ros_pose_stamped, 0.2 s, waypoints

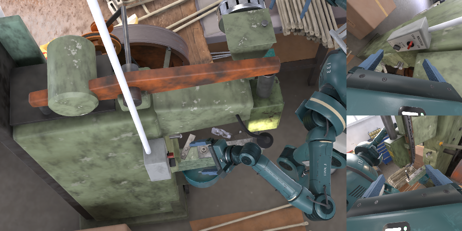R 373 -52 1284, -21 91 -34, 98 21 -5, 110. L 309 585 1184, 74 38 -56, 67 -32 67, 106. Camera -95 1024 2882, 31 -27 -91, -78 -61 -8
right_pose: {position: {x: 0.3732, y: -0.0523, z: 1.2835}, orientation: {x: -0.527, y: -0.628, z: -0.344, w: 0.458}}
right_gripper: {position: 0.1100}
left_pose: {position: {x: 0.3093, y: 0.5853, z: 1.1844}, orientation: {x: 0.673, y: 0.573, z: 0.456, w: 0.107}}
left_gripper: {position: 0.1063}

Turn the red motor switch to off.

right_pose: {position: {x: 0.3733, y: -0.0523, z: 1.2836}, orientation: {x: -0.527, y: -0.627, z: -0.344, w: 0.458}}
left_pose: {position: {x: 0.3081, y: 0.5848, z: 1.1853}, orientation: {x: 0.675, y: 0.574, z: 0.452, w: 0.106}}
left_gripper: {position: 0.1100}
